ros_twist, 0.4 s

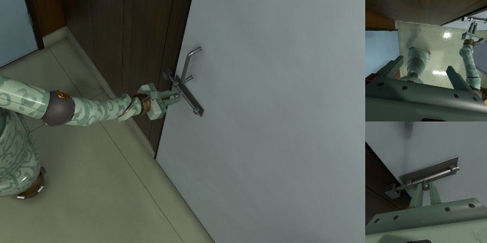R 669 -381 885, 94 -2 -35, -3 -100 -1, 17. L 471 -58 1295, 0 0 -100, 0 -100 0, 110. Camera 177 -963 2345, 29 30 -91, 87 -47 12

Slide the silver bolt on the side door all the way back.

right_twist: {linear: {x: 0.013, y: -0.087, z: 0.000}, angular: {x: 0.00, y: 0.00, z: 0.00}}
right_gripper: {position: 0.000}
left_twist: {linear: {x: 0.001, y: 0.001, z: 0.000}, angular: {x: 0.00, y: 0.00, z: 0.00}}
left_gripper: {position: 0.110}
